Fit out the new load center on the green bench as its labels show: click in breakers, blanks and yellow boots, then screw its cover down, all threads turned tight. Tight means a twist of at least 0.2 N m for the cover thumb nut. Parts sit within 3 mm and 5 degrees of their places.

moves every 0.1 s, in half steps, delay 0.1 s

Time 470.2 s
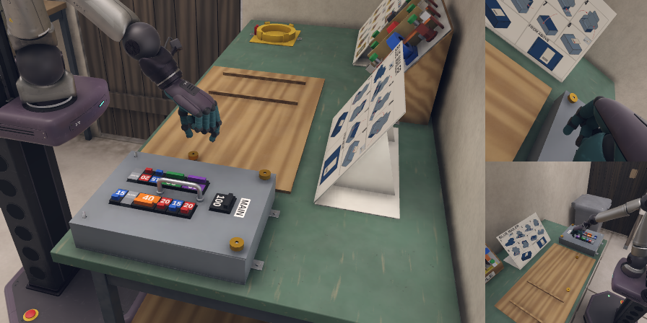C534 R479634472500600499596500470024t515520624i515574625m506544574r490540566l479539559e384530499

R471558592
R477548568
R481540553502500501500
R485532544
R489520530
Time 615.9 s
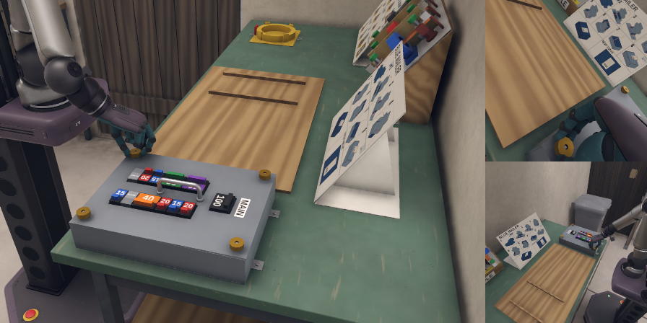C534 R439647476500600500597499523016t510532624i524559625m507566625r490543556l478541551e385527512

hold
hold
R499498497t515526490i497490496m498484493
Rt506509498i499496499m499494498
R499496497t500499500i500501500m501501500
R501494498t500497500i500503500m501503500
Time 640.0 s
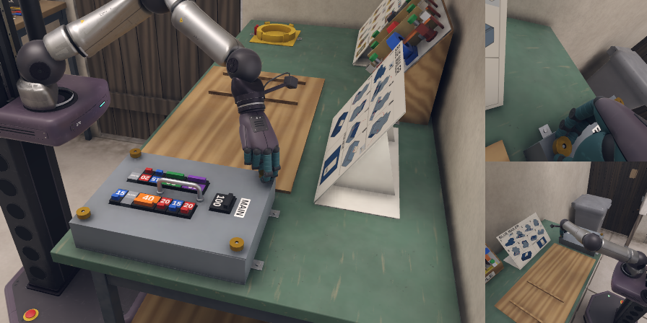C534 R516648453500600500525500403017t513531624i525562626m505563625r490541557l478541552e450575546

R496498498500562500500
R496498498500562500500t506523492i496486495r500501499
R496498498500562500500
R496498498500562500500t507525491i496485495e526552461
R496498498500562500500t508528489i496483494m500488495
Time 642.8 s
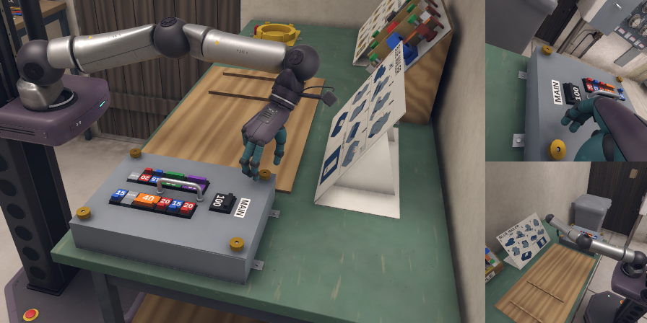C534 R516643453500600499427499432061t514509624i524586625m506584625r490541562l479540556e460595524

R431458507503500499500
R416424507i500499500r500500502e475444572
R414376508r500500502l501500501e469428556
R430322506e464414521
R448300503502500501500l500499501e463412486
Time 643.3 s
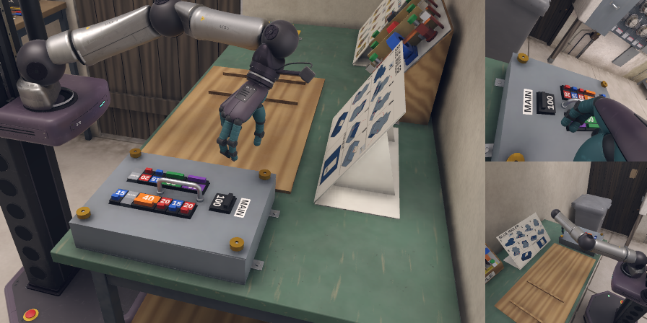C534 R503629455501600500427500432061t515509624i524584625m506584625r490541564l478540559e456584536

R469346502r500500501e474438474
R483418499
hold
R498496499500500500500
hold
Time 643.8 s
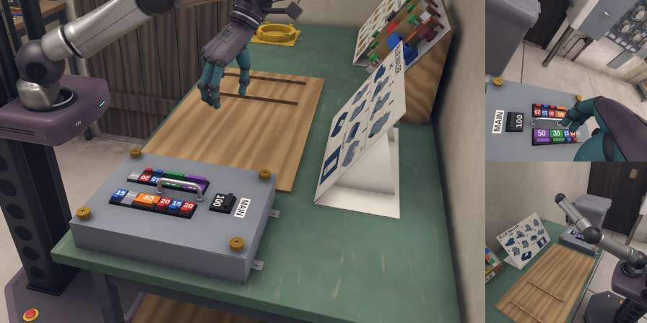C534 R496601455500600501427501432060t515509624i524584625m506584625r490541566l478539560e452572534

R498498499
hold
hold
hold
hold
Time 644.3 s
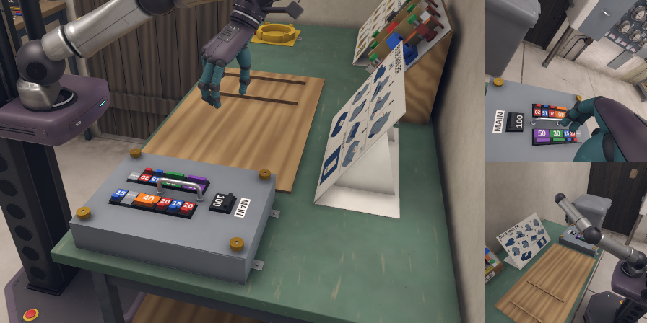C534 R496601455500600500427501432060t515509624i524584625m506584625r490541566l478539560e451572534

hold
hold
hold
hold
hold
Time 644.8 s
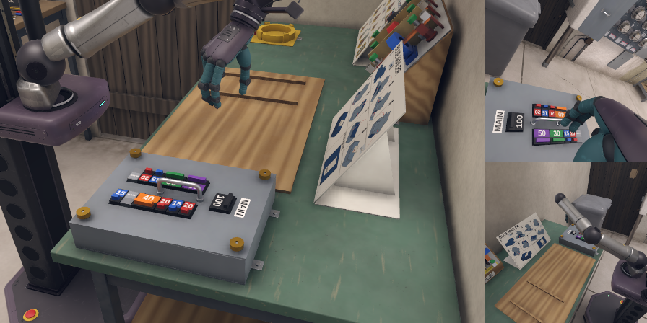C534 R496601455500600500427501432060t515509624i524584625m506584625r490541566l478539560e451572534

done
